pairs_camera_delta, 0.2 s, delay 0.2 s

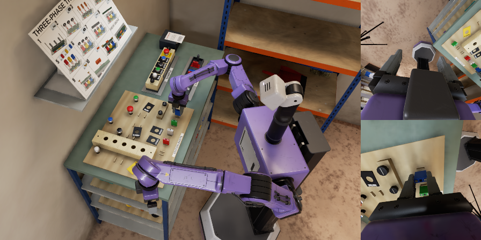R -13 -50 1692, -3 59 80, 95 27 -17, 31. L -105 276 1130, -3 59 81, -18 -80 58, 94. Base. Camera 1397, 3 -59 -81

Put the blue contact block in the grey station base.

R: position x=+24 y=-103 z=+10 rotation rx=+0.4 ry=+0.4 rz=+0.4 grip=-11 | L: position x=+0 y=+0 z=+0 | base forward=+0 left=+0 turn_left=+0.0
